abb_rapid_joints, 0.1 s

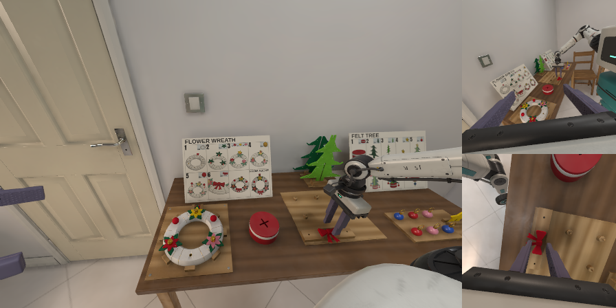R joints 45 111 -78 107 -83 56 -66, 237 -574 841, 0 0 -100, 88 -48 0, 38. L joints 43 36 -9 107 -68 86 -38, 438 97 1164, 3 -96 -28, -100 -2 -3, 128. Torso joints 370. Base. Head -36 30. Camera 143 -53 1364, 70 -51 -50, -59 -81 0
T_ROB_R: MoveAbsJ [44.6,111.1,-77.7,107.4,-83.3,56.4,-65.6], vmax, fine, tool0;
T_ROB_R: g_MoveTo 37.8;
T_ROB_L: MoveAbsJ [42.5,35.5,-8.5,106.6,-68.3,85.7,-37.8], vmax, fine, tool0;
T_ROB_L: g_MoveTo 128.0;
Set_torso [369.8];
Set_base [0.0,0.0,0.0];
Set_head [-35.9,30.1];

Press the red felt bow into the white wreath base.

T_ROB_R: MoveAbsJ [44.3,110.8,-78.0,107.3,-83.7,55.9,-65.1], vmax, fine, tool0;
Set_base [-0.2,0.1,0.0];
Set_head [-35.8,30.1];
